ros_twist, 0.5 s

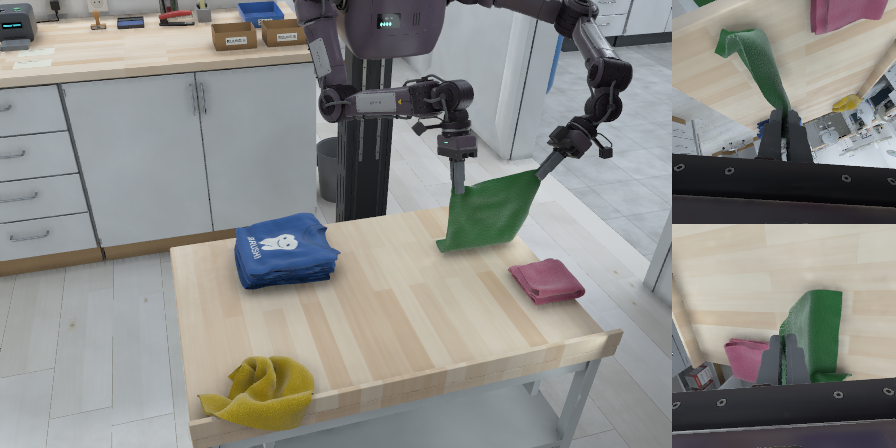R 604 -12 981, 37 0 -93, -93 0 -37, 4. L 603 199 987, 14 -73 -67, 90 -20 40, 5. Base. Camera 1703 -623 1713, -79 23 -56, 27 96 2

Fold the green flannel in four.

right_twist: {linear: {x: 0.081, y: -0.001, z: -0.072}, angular: {x: 0.00, y: 0.07, z: 0.01}}
right_gripper: {position: 0.000}
left_twist: {linear: {x: 0.082, y: -0.001, z: -0.073}, angular: {x: 0.10, y: -0.07, z: -0.05}}
left_gripper: {position: 0.007}
cmd_vel: {linear: {x: 0.000, y: 0.000}, angular: {z: 0.000}}
